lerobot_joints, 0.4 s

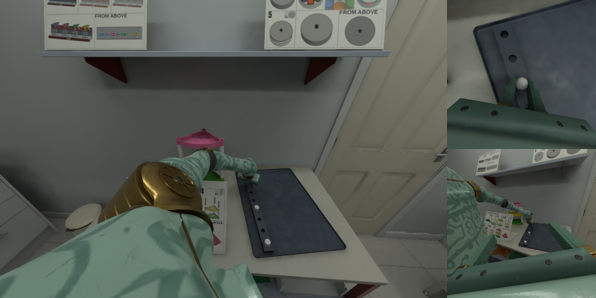R joints 16 53 -5 123 -68 74 -87, 344 -162 443, 1 100 -7, 99 0 17, 110. L joints 46 57 -72 51 76 -46 57, 473 612 43, 31 27 -91, 64 -77 -2, 24. Torso joints 486. Base. Head 66 32. Camera 64 82 695, 35 77 -53, 91 -41 0
{"right_j1.pos": 15.6, "right_j2.pos": 53.1, "right_j3.pos": -5.4, "right_j4.pos": 122.8, "right_j5.pos": -67.9, "right_j6.pos": 73.9, "right_j7.pos": -87.1, "right_grip.pos": 100, "left_j1.pos": 46.1, "left_j2.pos": 57.5, "left_j3.pos": -72.0, "left_j4.pos": 51.4, "left_j5.pos": 76.2, "left_j6.pos": -46.2, "left_j7.pos": 56.5, "left_grip.pos": 21, "t1.pos": 485.5, "forward.pos": 0.0, "left.pos": 0.0, "turn_left.pos": 0.0, "pan.pos": 65.7, "tilt.pos": 32.0}

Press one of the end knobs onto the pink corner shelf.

{"right_j1.pos": 15.6, "right_j2.pos": 53.1, "right_j3.pos": -5.4, "right_j4.pos": 122.8, "right_j5.pos": -67.9, "right_j6.pos": 73.9, "right_j7.pos": -87.1, "right_grip.pos": 100, "left_j1.pos": 48.6, "left_j2.pos": 65.0, "left_j3.pos": -70.6, "left_j4.pos": 63.4, "left_j5.pos": 76.8, "left_j6.pos": -54.1, "left_j7.pos": 62.5, "left_grip.pos": 0, "t1.pos": 485.6, "forward.pos": 0.0, "left.pos": 0.0, "turn_left.pos": 0.0, "pan.pos": 65.5, "tilt.pos": 32.0}
